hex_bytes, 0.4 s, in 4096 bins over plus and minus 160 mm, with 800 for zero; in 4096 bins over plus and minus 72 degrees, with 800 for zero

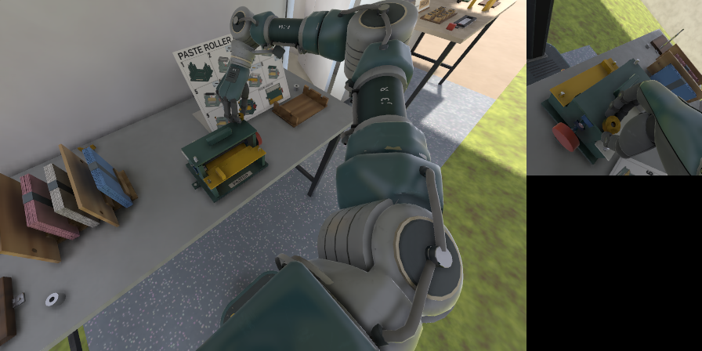R -75 391 482, 2 100 0, -50 1 -87, 20, tips 15 29 124, 24 63 125, 6 64 125, -10 43 56, -22 42 51. Base. Head -39 57. Camera 547, 0 84 55, 100 0 0

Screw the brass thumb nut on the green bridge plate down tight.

8098097FD80780BCEFF24800800800800800800800800800800800800800800800800800800800800
